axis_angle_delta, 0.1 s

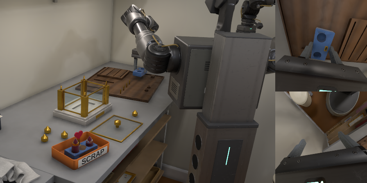R 366 -285 1083, 0 0 -100, -46 89 0, 110. L 649 193 863, 0 0 -100, 54 84 0, 53. Base. Camera -1189 615 1423, 91 -21 -35, -19 -98 8

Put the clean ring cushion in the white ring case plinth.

right position: 0.0 0.0 0.0
left position: -1.2 -1.8 2.0; rotation: 0.00 0.00 -1.00 10.5; gripper: 4.7
base: 0.0 0.0 0.0
